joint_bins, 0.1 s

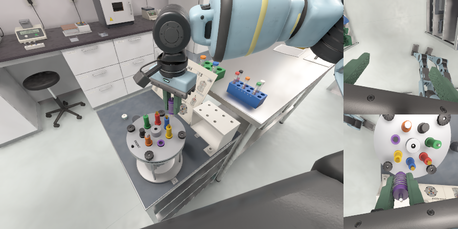R joints 134 29 -103 104 110 -85 -56, 453 -107 329, 1 0 -100, 79 61 1, 21. L joints 130 87 -79 126 -70 114 -136, 308 411 386, 0 0 -100, 0 -100 0, 110. Torso joints 461. Base. Head -16 46. Camera 157 -22 619, 67 -19 -72, -27 -96 0

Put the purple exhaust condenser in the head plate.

126 122 126 133 125 134 138 21 128 128 128 128 128 128 128 255 128 128 128 128 128 128
